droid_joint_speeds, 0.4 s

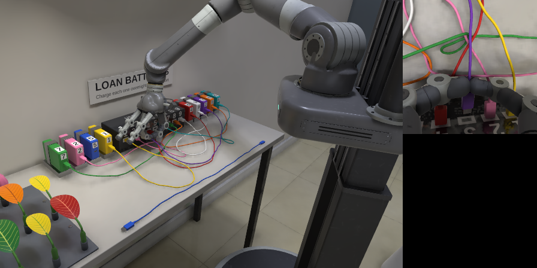R joints 54 72 47 95 145 -52 142, 584 -114 53, -3 26 -96, 46 86 22, 0, tips 0 -11 158, 30 126 156, 0 8 160, -30 126 155. Torso joints 868. Base. Camera 224 848 608, 16 -88 -46, -97 -22 8

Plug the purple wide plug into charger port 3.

[-0.08, 0.03, -0.01, -0.16, 0.15, -0.23, 0.01, 1.00, 0.000, 0.000, 0.000, 0.000, 0.000, 0.000, 0.000, 0.000, 0.000, 0.000, 0.000, 0.000, 0.000, 0.000, 0.000, 0.000]
